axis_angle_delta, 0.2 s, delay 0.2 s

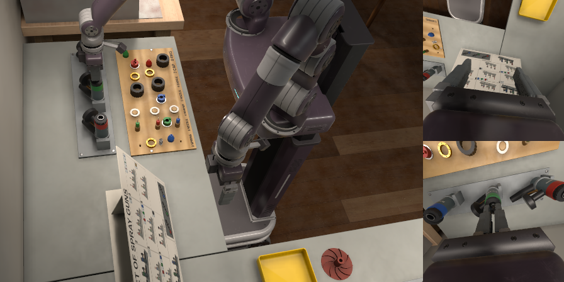R 547 -182 169, 0 1 -100, 0 100 1, 12. L 283 364 357, 0 0 -100, 0 100 0, 94. Base. Camera 563 840 1315, -25 -51 -82, -96 22 15

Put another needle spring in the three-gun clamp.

right position: 0.0 0.0 -0.9; gripper: 0.8
base: 0.0 0.0 0.0
